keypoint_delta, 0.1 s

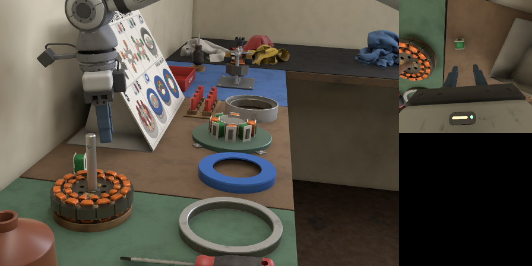R -158 303 808, 9 100 1, -13 0 99, 36. Camera 382, 2 34 94, 100 -5 0

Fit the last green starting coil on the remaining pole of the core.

R478504488475501496482501497
